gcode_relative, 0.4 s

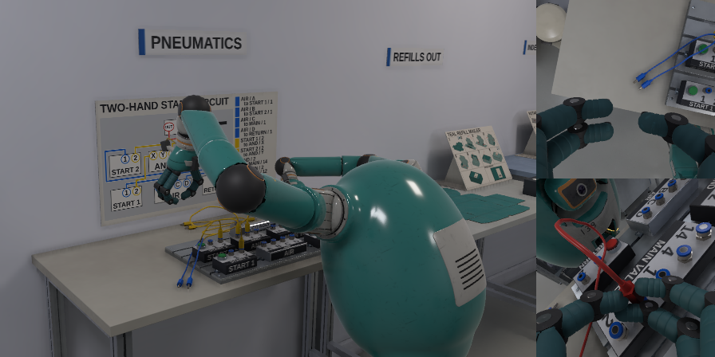R 408 -150 928, -72 49 -49, 69 60 -41, 0, tips 0 -6 130, 12 16 130, -12 -3 128. L 346 421 1101, 28 0 -96, 0 -100 0, 21, tips 0 20 130, 12 -19 131, -12 -18 130. Base. Camera -709 1297 1489, 64 -73 -24, -75 -66 2

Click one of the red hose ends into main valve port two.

T1 G91 G1 X0.4 Y0.1 Z-9.5
T2 G91 G1 X0.0 Y0.0 Z0.0 A0.0 B0.0 C0.0 S21.2
